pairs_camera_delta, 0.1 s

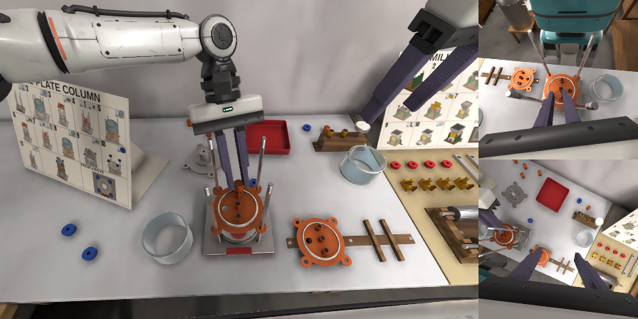R 255 -86 333, -5 52 85, 94 -25 21, 83. L -3 46 420, 15 92 37, -95 23 -19, 20. Base. Head -4 51. Camera 523, 0 -63 -78

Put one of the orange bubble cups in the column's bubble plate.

R: position x=+0 y=+0 z=+0 rotation rx=-0.1 ry=+0.1 rz=+0.0 | L: position x=-1 y=+2 z=+2 rotation rx=+0.1 ry=+0.0 rz=+0.0 grip=-6 | base forward=+0 left=+0 turn_left=+0.0
